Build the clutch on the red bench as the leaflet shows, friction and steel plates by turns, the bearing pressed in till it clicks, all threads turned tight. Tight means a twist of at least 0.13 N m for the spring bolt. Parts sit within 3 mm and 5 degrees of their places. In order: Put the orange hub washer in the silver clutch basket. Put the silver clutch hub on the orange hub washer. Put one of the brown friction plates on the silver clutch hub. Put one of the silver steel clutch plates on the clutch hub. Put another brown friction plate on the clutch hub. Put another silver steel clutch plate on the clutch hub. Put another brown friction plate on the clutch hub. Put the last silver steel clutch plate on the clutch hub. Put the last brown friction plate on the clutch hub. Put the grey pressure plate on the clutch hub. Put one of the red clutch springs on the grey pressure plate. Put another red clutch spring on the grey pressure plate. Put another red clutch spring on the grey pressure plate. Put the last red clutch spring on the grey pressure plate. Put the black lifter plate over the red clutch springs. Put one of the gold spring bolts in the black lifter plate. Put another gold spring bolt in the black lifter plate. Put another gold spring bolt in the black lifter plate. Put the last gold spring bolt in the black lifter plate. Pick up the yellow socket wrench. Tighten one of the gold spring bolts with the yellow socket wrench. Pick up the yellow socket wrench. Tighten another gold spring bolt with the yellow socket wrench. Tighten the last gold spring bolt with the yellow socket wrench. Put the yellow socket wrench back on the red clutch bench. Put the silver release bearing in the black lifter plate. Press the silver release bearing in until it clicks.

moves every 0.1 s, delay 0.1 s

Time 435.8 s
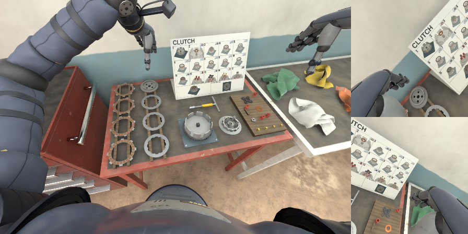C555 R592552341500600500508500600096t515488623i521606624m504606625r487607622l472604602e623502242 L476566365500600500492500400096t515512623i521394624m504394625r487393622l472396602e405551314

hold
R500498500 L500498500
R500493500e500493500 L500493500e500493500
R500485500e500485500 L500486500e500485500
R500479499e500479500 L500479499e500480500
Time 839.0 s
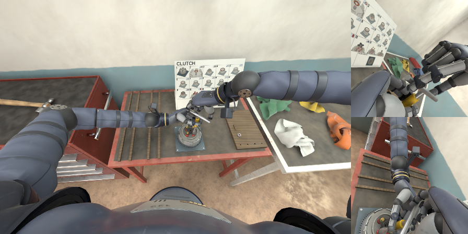C555 R523608328501600500414500551047t509505623i515590624m506544574r490541566l478539560e617540288 L525618327583500445445500417004t516462625i520443625m504443625r491469582l479461560e407584307

Rt503502501 Li503502500
hold
R500500500500503500500e502504499 Li501502501
R500500500500515500500t503502500e502515500 Li498502501
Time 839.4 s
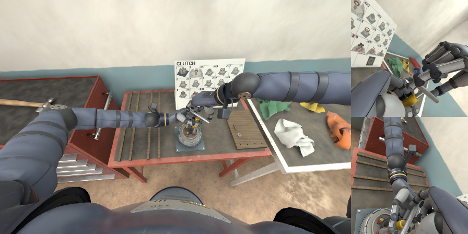C555 R523607328501600500415501553047t508504623i515590624m506544574r490541566l478539560e617540288 L525618327583500445445500417004t516462625i523443626m504443625r491469582l479461560e406584307

R501500500500527500500 Li496502500
R501500501501523501500 Li496503499
R500499501501511501500i498498499 Li496501498
Li498498499
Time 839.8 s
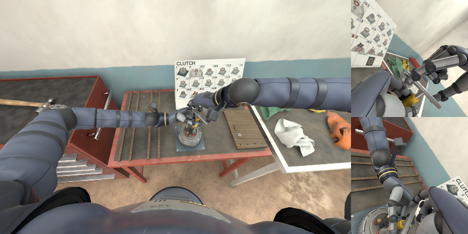C555 R523607328500600500432500573047t507505623i516589624m506544574r490541566l478539560e617544289 L525617327583500445445500417004t516462625i519443626m504443625r491469582l479461560e406584307

Rt504502501 Li501496499
R500500500500503500500i497498500 Li504499499
R500500500500513500500 Li504501499
R500499500500523500500t505503500i497499500 Li502503500
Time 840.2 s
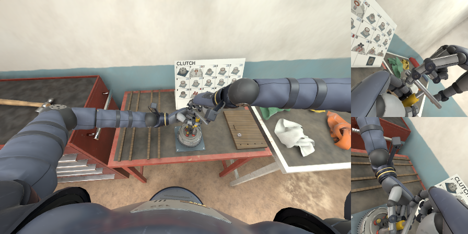C555 R523607328500600500441500580047t506504623i515589624m506544574r490541566l478539560e616545290 L525618327583500445445500417005t516462625i522441625m504443625r491469582l479461560e406584307

R500499500501520500500 Li500504501
Rt505503501 Li499509499
Li498509499
Rt506503501 Li498509498
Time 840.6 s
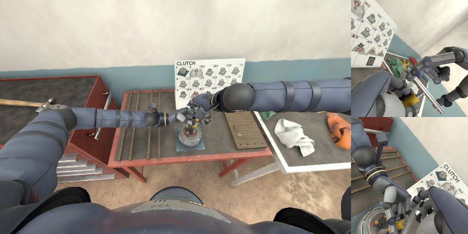C555 R523607328500600500451500587047t507504623i515589624m506544574r490541566l478539560e614546291 L525618327583500445445500417004t516463625i521443626m504443625r491469582l479461560e407584307

R501500501500503500500i497499500 Lt500499499
R501500501500515500500 Lt500498498i499505498
R500500501500527500500 Lt500497498i501498500
R500499500500522500500t505504501e485500513 Lt500497498i503492501
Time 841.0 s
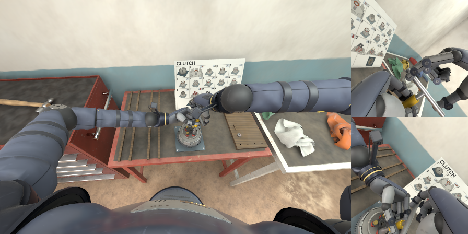C555 R523607328500600500468500595046t508505623i515589624m506544574r490541566l478539560e611547294 L525617327583500445445500417004t516462624i520443626m504443625r491469582l479461560e406584307

R500499500500510500500t505504500 Li504491500
Lt499498500i504491500
Lt498500502i500503499
R501500500501503500500 Lt498501502i498507499
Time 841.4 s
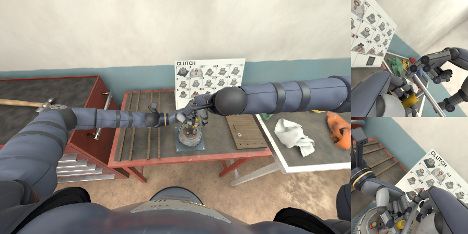C555 R523607328500600500475500597046t507506623i515590624m506544574r490541566l478539560e610546296 L525618327583500445445500417007t515461624i524435626m504443625r491469582l479461560e406584307

R500500500500515500500 Lt498502502i497508499
R500499500500528500500 Lt501501501
R500499500500523500500t506502501i497498499 Lt502500500i499504500
R500499500501511500500 Lt502499499i499505499
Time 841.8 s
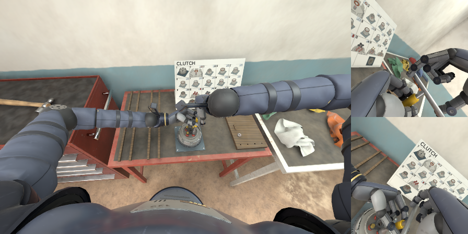C555 R524607328500600500500500600046t507506623i515590624m506544574r490541566l478539560e604548300 L525618327583500445445500417005t515463626i521441626m504443626r491469582l479461560e407584307

Rt506502501 Li499506498
Lt501499498i499507497
R501499500500503499500e495495503 Lt501499498
R500500501500515499500e484497510 Lt500498497i501506497
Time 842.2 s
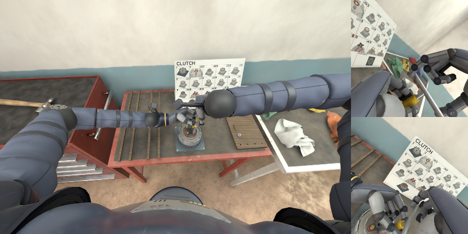C555 R523608328500600500503500600046t507505623i515589624m506544574r490541566l478539560e603548301 L525618327583500445445500417004t515463624i520444625m504443625r491469582l479461560e406585307

R500499501500528500500 Li501504498
R500499500500524500500t506503501 Lt500497500i502503499
Ri496499500 Lt499498502i501501500
Rt507503501
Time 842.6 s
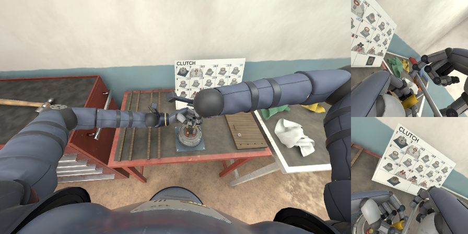C555 R523607328500600500529500596046t507505623i515589624m506544574r490541566l478539560e597548305 L525618327583500445445500417003t515462624i523444625m504443625r491469582l479461560e407584307

hold
R501499499501503500500
R500500500500515500500e486494507
R500500500500528500500e473484512
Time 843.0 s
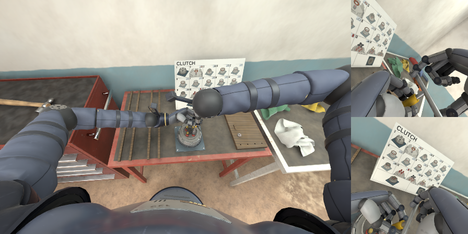C555 R523607328500600500536500593046t507505623i515589624m506544574r490541566l478539560e594547306 L525618327583500445445500417004t515462625i523443625m504443625r491469582l479461560e406584307

R500499499500524499500 Le501498502
R500499499
hold
hold
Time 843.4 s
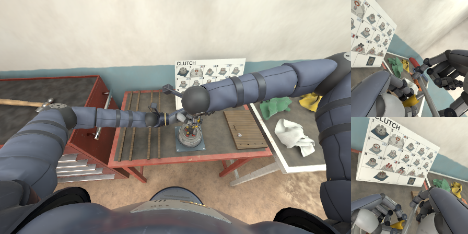C555 R523607328500600500554500584046t507505623i515589624m506544574r490541566l478539560e589544308 L525618327583500445445500417004t514462625i523443625m504443625r491469582l479461560e407584307

R501500499500517500500t508503500e484487505
R500500500501530500500e472478508 Lt500499499i497500500
R499499500501523500500e478483505 Lt500499498i496500500
R499499500500510500500 Lt501497497i496501500
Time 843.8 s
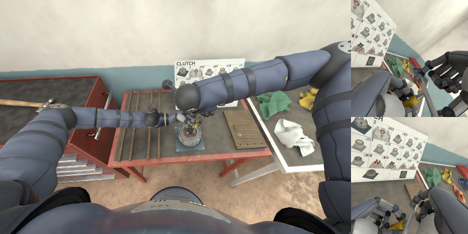C555 R524608328500600501573499568045t502506622i517590624m506544574r490541566l478539560e582538310 L525618327583500445445501417006t514463625i520442626m504443626r491469582l479461560e407584307

Rt514502501 Lt501496497i497503500
Ri494498499 Lt501495498i500504499m500501499
R501499499500501500500t516502502e499495499 Lt501494499i503504498
R500498500500486500500t517502502i493498499e505482494
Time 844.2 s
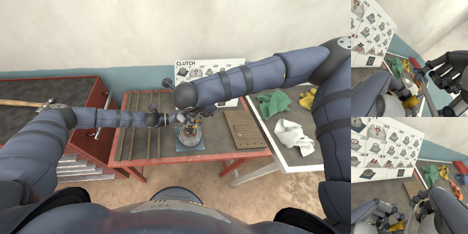C555 R523607328500600500573500569045t503506622i517589624m506544574r490541566l478539560e581536310 L525618327583500445445500417004t515463623i519443625m504443625r491469582l479461560e406584307

R500495500500473500500
R501489499500479500500t514503501i494498500e515485491 Lt499500501i501500500
R502484499t508503500e507488494 Lt499500502i500499501m500500501
R500481499t504503500e503488495 Lt499500502
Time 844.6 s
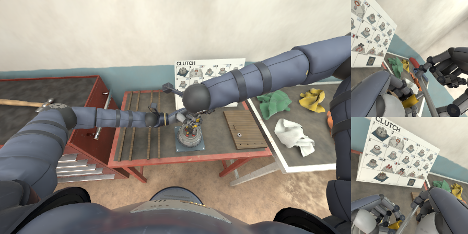C555 R523604328500600500551500586043t519508624i512588624m506544574r490541566l478539560e586529307 L525618327583500445445500417004t514462625i521443625m504443625r491469582l479461560e406584308

R498483500t499499500i500500499e502490496
R498489500t496496500i502501500 Lt500500499i500501500
R500496500
Ri502501500
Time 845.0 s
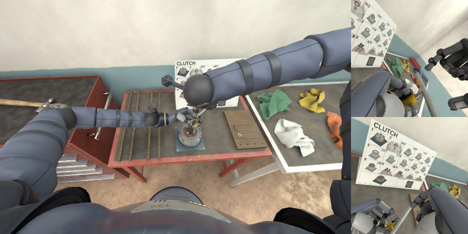C555 R523599328500600500552500585046t517506624i514589624m506544574r490541566l478539560e587527306 L525618327583500445445500417004t514462625i521443626m504443626r491469582l479461560e407584307

hold
Rt499499500
hold
R499500500
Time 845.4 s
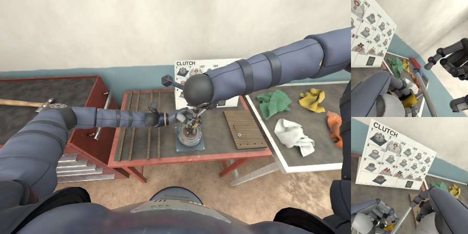C555 R523599328500600500552500585047t515504624i515589624m506544574r490541566l478539560e587527306 L525618327583500445445500417004t514463625i521443626m504443626r491469582l479461560e407584307

R499501500
hold
R500500500
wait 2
R511500506500488500500 Lt501508500i503492500m502492500r499491484
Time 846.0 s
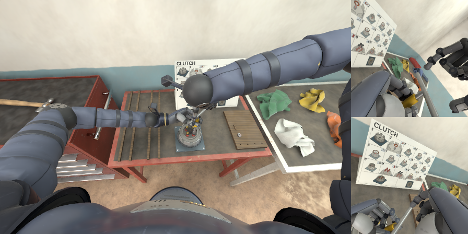C555 R523599328500600500552500585047t515504624i515589624m506544574r490541566l478539560e587527306 L525618327583500445445500417004t514463624i521443626m504443626r491469582l479461560e407584308

R524500513500477500500 L500500500500499500500t501509500
R540500520500472500500 L502500499500493500500
R550500524501471501500e566509453 L502499498500487500500
R550502524502471504500e565515445 L500500498500485500500
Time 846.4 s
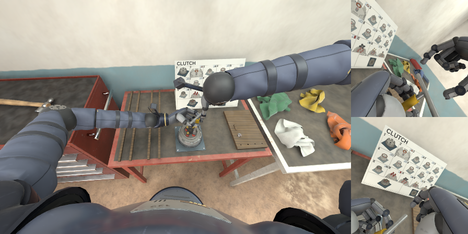C555 R535599335501600500522500598047t515504624i515589624m506544574r490541566l478539560e609529292 L525618327587500451451500413020t515471625i524436626m506435626r490460566l479461560e404589302

R542507520503471508500e556523444 L498500499500485500500
R527521513504471514500e543530451 L495501501500490500500
R514531506504472518500e531530461 L494502502
R507528502503478516500e517520476 L496502504
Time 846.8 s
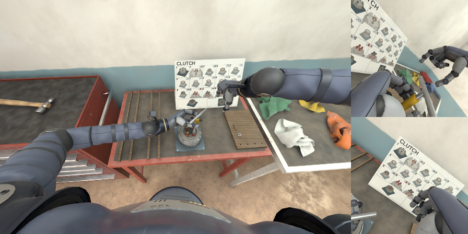C555 R549607342482598501475494597047t515504624i515589624m506544574r490541566l478539560e628540273 L524618328594500466466501406021t515471624i524435626m506435626r490460566l479461560e400598293

R503518501502484512500e506504489 L497503503
R501512500500486510500e502500496 L496501502
R500510501500487509500e503508497 L496500500
R501509501501490507500e502513499 L497500500
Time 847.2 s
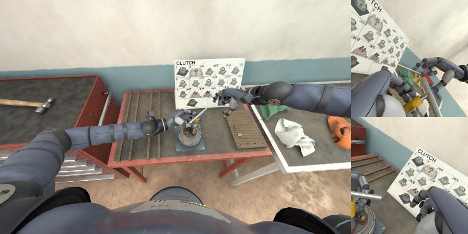C555 R550612342469595497458489590047t515504624i515589624m506544574r490541566l478539560e630542270 L523618329594500466466501406021t515471624i524435626m506435626r490460566l479461560e400597293

R502505501501494504500e502509498
hold
L500500500
hold
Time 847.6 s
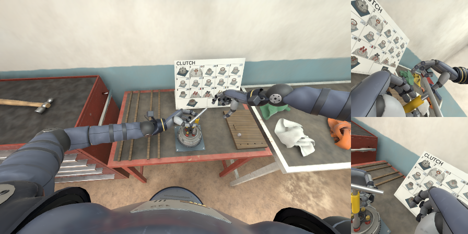C555 R550614342464593495452486586047t515504624i515589624m506544574r490541566l478539560e630544269 L522618329594500466466500406021t515471624i524435626m506435626r490460566l479461560e399597293

hold
L501500499t500497500i500504500m500504500
L502500499t500494500i500507500m500506500
Li500507499m500506499
